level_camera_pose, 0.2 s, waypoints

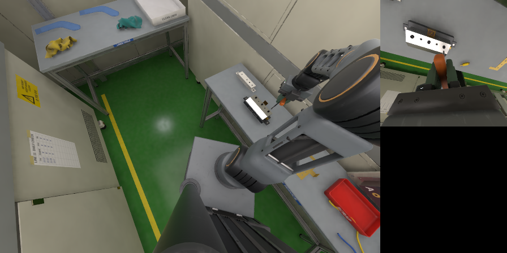R 416 488 321, 0 100 -1, 87 0 -50, 15. Base. Camera 667, 0 93 36, 100 0 0
R604622330500600499587500450015 B500500500

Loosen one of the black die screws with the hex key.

R604624330500600499587499450000
